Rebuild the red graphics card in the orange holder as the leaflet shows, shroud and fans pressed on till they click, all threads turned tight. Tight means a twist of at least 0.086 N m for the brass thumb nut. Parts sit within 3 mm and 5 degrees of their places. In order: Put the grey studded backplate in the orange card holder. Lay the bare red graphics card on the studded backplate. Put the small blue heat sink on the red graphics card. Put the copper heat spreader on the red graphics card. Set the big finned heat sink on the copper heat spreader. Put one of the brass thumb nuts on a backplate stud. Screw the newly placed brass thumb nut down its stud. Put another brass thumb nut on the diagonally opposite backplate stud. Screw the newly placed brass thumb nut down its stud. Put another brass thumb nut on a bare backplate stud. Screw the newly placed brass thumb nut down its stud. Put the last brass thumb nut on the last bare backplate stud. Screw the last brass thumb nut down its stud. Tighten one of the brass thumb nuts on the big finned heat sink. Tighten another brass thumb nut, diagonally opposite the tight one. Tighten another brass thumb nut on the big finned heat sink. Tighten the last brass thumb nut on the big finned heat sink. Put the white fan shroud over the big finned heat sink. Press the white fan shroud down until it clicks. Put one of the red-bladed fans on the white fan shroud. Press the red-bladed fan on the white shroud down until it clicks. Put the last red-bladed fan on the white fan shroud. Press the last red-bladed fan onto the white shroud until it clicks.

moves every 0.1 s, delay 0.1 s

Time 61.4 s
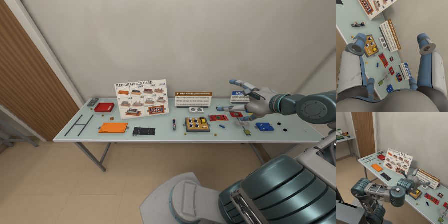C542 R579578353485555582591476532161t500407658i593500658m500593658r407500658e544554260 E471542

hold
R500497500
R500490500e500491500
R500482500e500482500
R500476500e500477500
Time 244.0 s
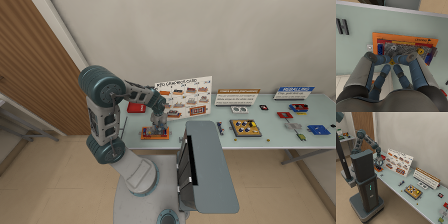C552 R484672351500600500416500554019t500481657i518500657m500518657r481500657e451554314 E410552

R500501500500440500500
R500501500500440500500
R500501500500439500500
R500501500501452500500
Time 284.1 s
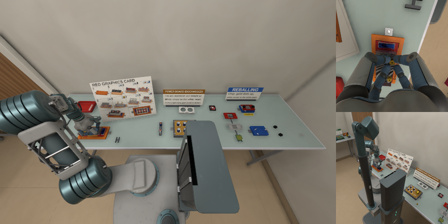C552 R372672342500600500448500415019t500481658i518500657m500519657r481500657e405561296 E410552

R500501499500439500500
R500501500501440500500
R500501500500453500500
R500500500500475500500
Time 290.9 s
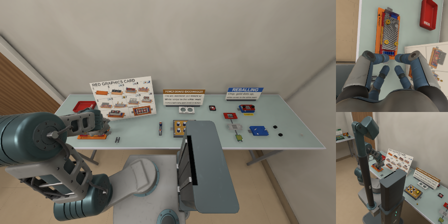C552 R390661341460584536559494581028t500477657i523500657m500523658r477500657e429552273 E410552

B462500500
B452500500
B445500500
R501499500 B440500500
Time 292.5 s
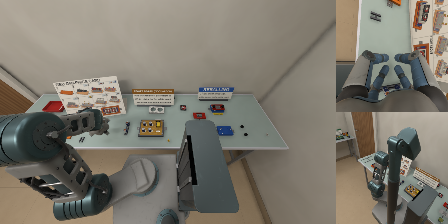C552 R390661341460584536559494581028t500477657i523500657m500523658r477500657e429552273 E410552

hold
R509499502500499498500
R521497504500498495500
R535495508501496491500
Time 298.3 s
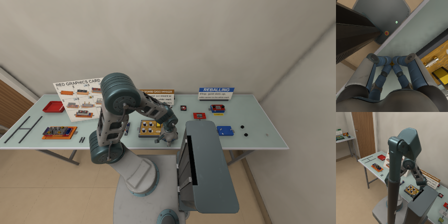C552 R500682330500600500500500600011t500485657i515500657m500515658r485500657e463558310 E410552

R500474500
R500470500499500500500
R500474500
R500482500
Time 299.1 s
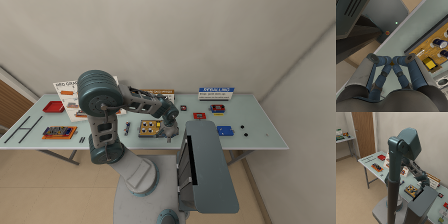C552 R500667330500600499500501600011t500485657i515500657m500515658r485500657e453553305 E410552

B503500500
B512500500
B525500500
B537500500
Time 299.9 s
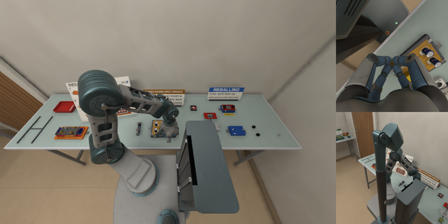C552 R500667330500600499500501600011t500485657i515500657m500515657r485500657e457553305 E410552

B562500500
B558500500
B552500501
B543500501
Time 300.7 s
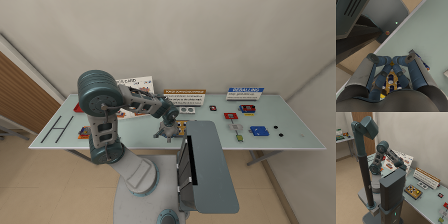C552 R500667330500600499500501600011t500485657i515500657m500515658r485500657e454553305 E410552

R493497503500494500500 B500500500
R482494507500488500500
R468490512500479500500
R461486516500472500500
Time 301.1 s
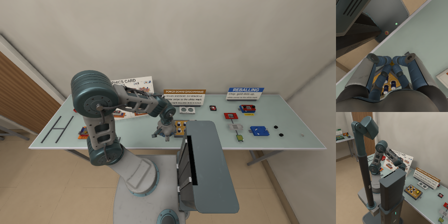C552 R495666332500600499488501599011t500485657i515500657m500515657r485500657e451552304 E410552

R454484518500468500500
R451484519500467501500
R451483519500466501500
R452483519500466501500
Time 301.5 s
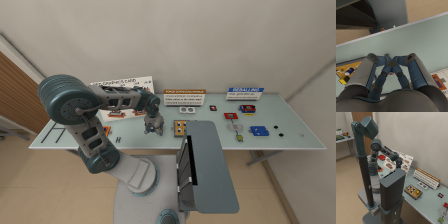C552 R476659340500600500445501584011t500485657i515500657m500515658r485500657e439550297 E410552

R451484519500466501500
R452484519500466501500
R452483520500466501500
R452483520500466501500
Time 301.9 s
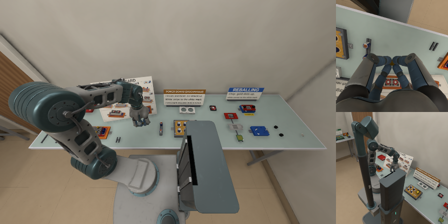C552 R455652348500600499412501547011t500485657i515500657m500515657r485500657e432550291 E410552

R451484519500466500500
R451486517501466500500
R449491514501465501500
R448497511500464501500
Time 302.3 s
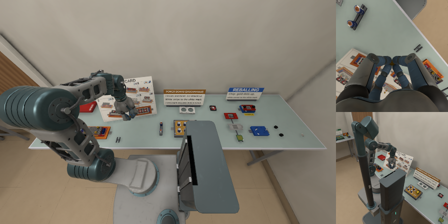C552 R435646355501600500400501499011t500485657i515500657m500515658r485500657e429550290 E410552

R447505506500464501500
R447510501500465501500
R448514497501466501500
R449517496501466501500
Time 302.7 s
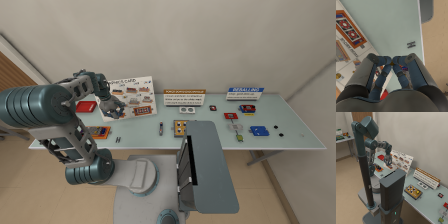C552 R412648357500600499414500449011t500485657i515500657m500515658r485500657e424551293 E410552

R449519495500466501500
R449518495500466501500
R449518495501467501500
R448518495501467501500
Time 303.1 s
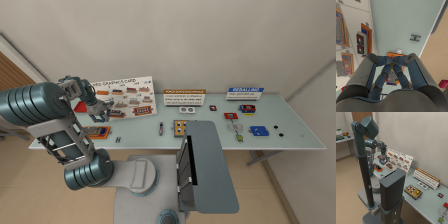C552 R391656355500600499449500414011t500485657i515500657m500515657r485500657e417554298 E410552

R448518495500466501500
R449518496500466500500
R452517496501468500500e472518509
R455515496501471501500
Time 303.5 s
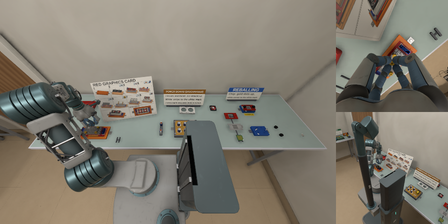C552 R369663353501600499495500400011t500485657i515500657m500515657r485500657e406559303 E410552

R466511496500477501500
R478508499500485501500
R490504500500493501500
hold
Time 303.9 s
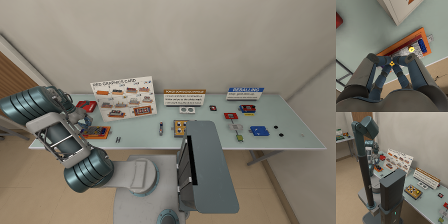C552 R356668352500600500525500403011t500485657i515500657m500515657r485500657e398565306 E410552

R500499500
hold
R500500500
hold
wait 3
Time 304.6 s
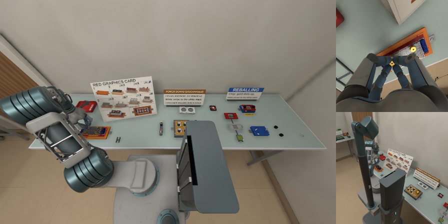C552 R356668352500600500525500403011t500485657i515500657m500515657r485500657e397566306 E410552

R500501500500495500500
R500503500500490500500
R500505500501486500500
R500505499501484500500
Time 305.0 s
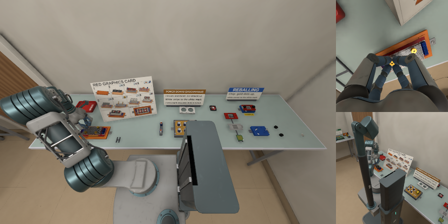C552 R356669352500600500534500406011t500485657i515500657m500515657r485500657e397566306 E410552

R499506499500486500500
R500506500500491500500
R500507501
R500506500
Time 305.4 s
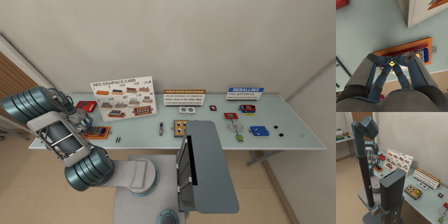C552 R356671352500600500550500413011t500485657i515500657m500515657r485500657e397566307 E410552

hold
hold
hold
R500500500500510500500t500504498i494500497m500493496r507500496
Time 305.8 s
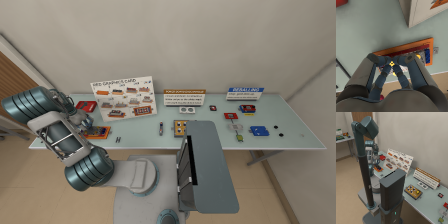C552 R356673352500600500550500413011t500485657i514500657m500515657r485500657e396567308 E410552

R500500500500522500500i493500497r508500496
R500500500500537500500
R500500501500550500500
R500500501500557500500
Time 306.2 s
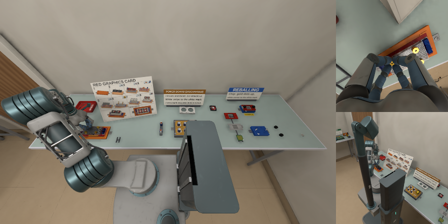C552 R356673352500600500513500401011t500486657i514500657m500515657r485500657e396567307 E410552

R500500501500560500500
R500500501500561500500e499505496
R500500501500561500500
R501500501500561500500
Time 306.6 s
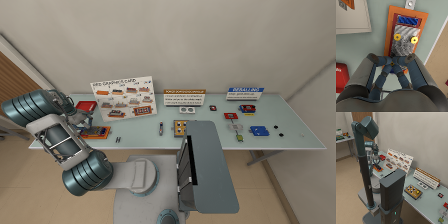C552 R356673352500600500433500426011t500486657i515500657m500515657r486500657e396568306 E410552

R501500501500561501500
R501500501500561501500
R500500501500561500500
R500500501500561500500
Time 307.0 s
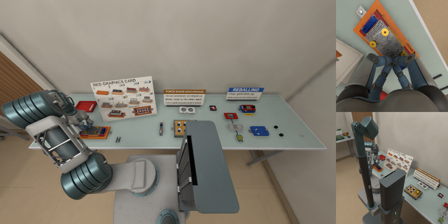C552 R356672352500600500400500504011t500486657i515500657m500515657r486500657e396569305 E410552

R501500501500561500500
R501500501500561500500e500505497
R501500501500561500500
R501500501500561500500
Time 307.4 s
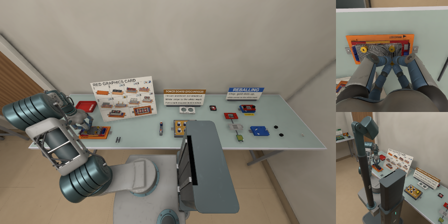C552 R356672352500600500439500579010t500486657i515500657m500515657r486500657e396570304 E410552

R501500501500561501500
R501500501500562501500
R501500501500562500500
R501500501500561500500
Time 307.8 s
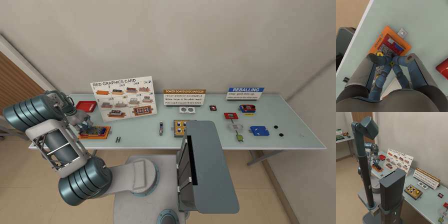C552 R356672352500600500523500597010t500485657i515500657m500515657r486500657e396571303 E410552

R501500501500561500500
R501500501500561500500e500505497
R501500501500561500500
R501500500500561500500
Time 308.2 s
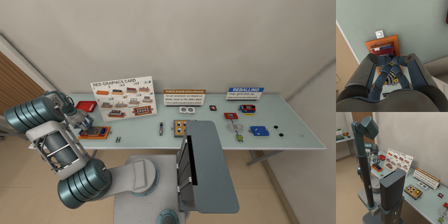C552 R356673352500600500589500545010t500485657i514500657m500514657r486500657e396573302 E410552

R501500501500561500500
R501500501500561500500i492500496m500495498
R501500500500557500500
R501500500500537500500
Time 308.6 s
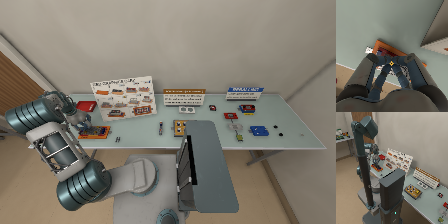C552 R356673352500600500592500460010t500485657i514500657m500515657r485500657e396574302 E410552

hold
hold
R501500500500500500500
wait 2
R501500501500490500500t500502499i497500498m500497499r504500498
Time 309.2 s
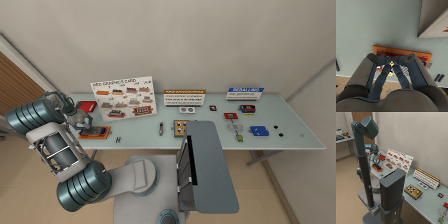C552 R356673352500600500580500440011t500485657i514500657m500515657r485500657e396574302 E410552

R501500501500478500500t500501500i499500500m500501500r499500500
R501499501500462500500t500498500i502500500m500502500r498500500
R501498500500449500500t500497500i503500500m500503500r497500500e500500501
R500498500500441500500i503500500
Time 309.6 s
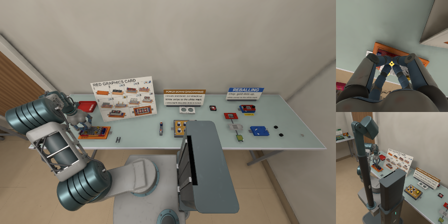C552 R356673352500600500594501466013t500484658i514500657m500516657r483500658e396573302 E410552

R500499499500439500500m500501500
R500500500500439500500t500499500i502500500
R500500500500439500500m500501500
R499500500500439500500
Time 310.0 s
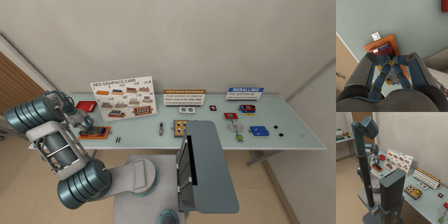C552 R356672352500600500587500549017t500482657i517500657m500518657r481500657e396573302 E410552

R500500500500439500500e500500500
R500500500501439500500
R500500500501439500500i501500500
R500500500500439500500
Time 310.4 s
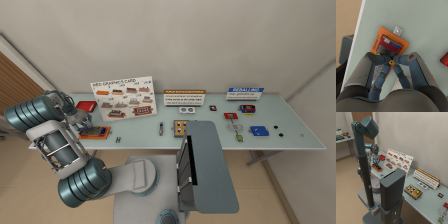C552 R356672352500600500518500598018t500482657i518500657m500519657r481500657e396572303 E410552

R500500501500440499500
R500500500500439500500
R500500499500439500500
R500500500500439500500
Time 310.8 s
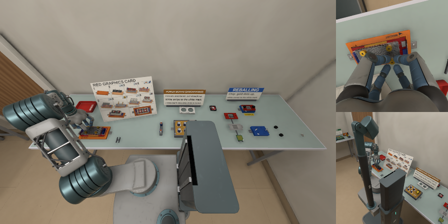C552 R356672352500600500436500577018t500481657i519500657m500519657r481500657e396571304 E410552

R500499500500439500500e500500501
R500500499500439499500
R500500499501439500500
R500500500500439500500
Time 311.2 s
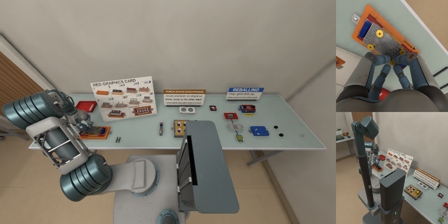C552 R356672352500600500400500499018t500481657i519500657m500519657r481500657e396570305 E410552

R500500501500440500500
R500500500500440500500
R500500500501439500500
R500500500501439500500
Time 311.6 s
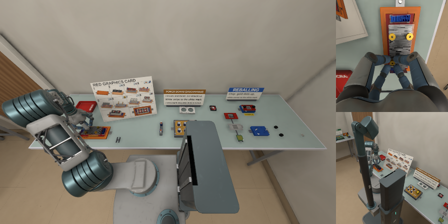C552 R356672352500600500436500423018t500481657i519500657m500519657r481500657e396568306 E410552

R500501500500439500500
R500502500500439500500e500500502
R500501500500443500500
R500500499500463500500
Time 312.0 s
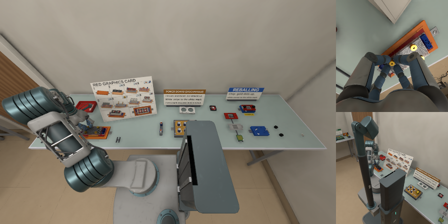C552 R356673352500600500519500402018t500481657i519500657m500519657r481500657e396567307 E410552

hold
hold
hold
Rt500504500i496500500m500496500r504500500
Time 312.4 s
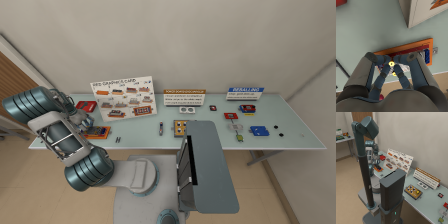C552 R356673352500600500550500413018t500481657i519500657m500519657r481500657e396567308 E410552

R500500500500502500500
R500500500500504500500t500501500i498500500m500499500r501500500
R500500500500507500500t500502498i497500498m500497498r504500497
R500500500500519500500
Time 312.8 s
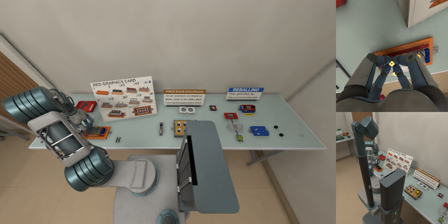C552 R356672352500600500547500412013t500484658i516500657m500516657r483500658e396567308 E410552

R500500500500534500500t500503499i497500499m500496498r506500498
R500500501500547500500r504500499
R500500501500554500500
R500500501500558500500t500502499i497500498m500496498r504500498
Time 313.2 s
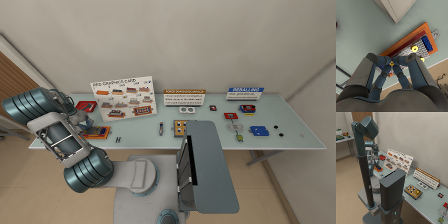C552 R356672352500600500505500400011t500485657i515500656m500515656r485500657e396567307 E410552

R500500500500559500500t500503499i496500498m500495498r505500498
R500500500500559500500i495500498m500494498r506500498
R500500501500559500500t500503498i495500497m500494497r506500497e499506495
R500500501500559500500
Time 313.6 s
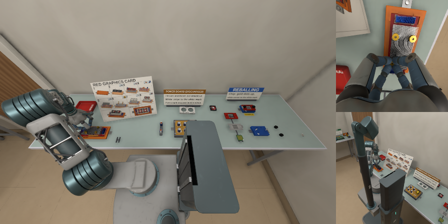C552 R356672352500600500429500429010t500486657i514500656m500515656r485500657e396568306 E410552

R500500500500559500500i494500497
R500500501499559500500t500503499r505500498
R501500501499559500500i495500498m500495498
R501500501500559500500
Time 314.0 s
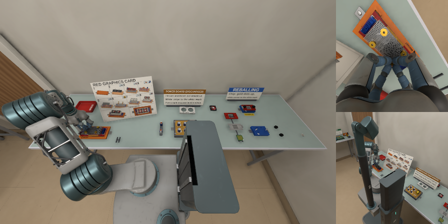C552 R356672352500600500400500507010t500486656i514500656m500514656r486500656e396570305 E410552

R500500501500559500500
R500501501500559500500
R500501501500559500500
R501500501500559500500
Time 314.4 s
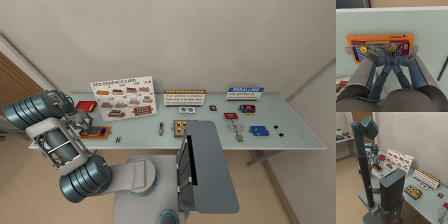C552 R356672352500600500439500579009t500486657i514500656m500514656r486500657e396571304 E410552

R501500501500559500500e500505497
R500501501500559500500
R501501501500559500500
R501501501500558500500i494500497m501496498
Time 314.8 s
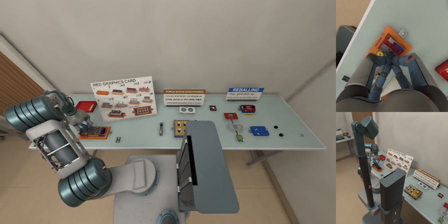C552 R356673352500600500519500598009t500486657i514500656m500514656r486500657e396572303 E410552

R501501501500559500500m501497499
R500501501500559500500m501497499
R500501501500559500500m501497499
R501500501500559500500m501496498
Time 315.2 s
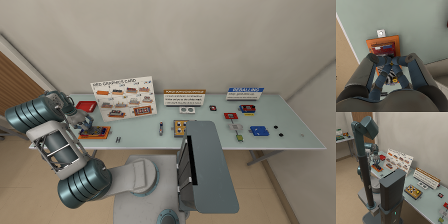C552 R356673352500600500586500551009t500486657i514500656m500514656r486500657e396573303 E410552

R501500501501559500500t500504498m501496498
R501501501500559500500i496500498m501496498e502504496
R501501501500555500500m501497498
R501501500500535500500m501497498
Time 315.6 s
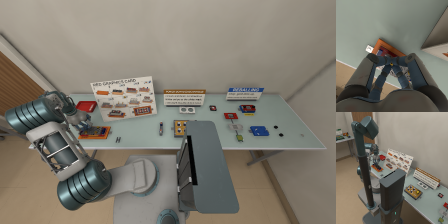C552 R356672352500600500595500469009t500486657i513500655m500514656r486500657e396574302 E410552

R500501501500514500500m501497498
Rm501496499
hold
hold
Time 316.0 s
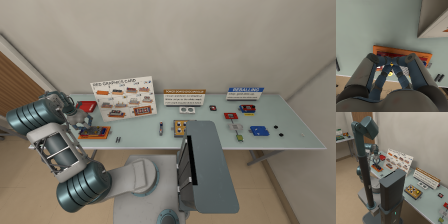C552 R356672352500600500580500440009t500486656i513500655m500514656r486500657e396574302 E410552

R501501500500490500500t500502499i498500499m501498499r503500498
R501501500500478500500t500499500i501500500m500500499r499500500
R501500501500462500500t500498500i502500500m500503499r498500500
R500499501500449499500t500498500i502500500m500503500r498500500
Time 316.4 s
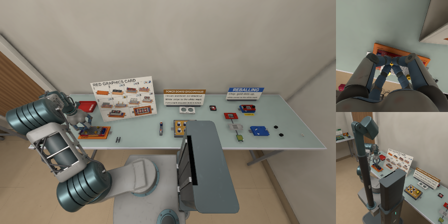C552 R356672352500600500591500458010t500485657i513500655m500514656r484500657e396574302 E410552

R500499500500442500500m500502500
R500499499500440500500m500500501
R500499499500439500500m500499500
R500500500501439500500e500500498
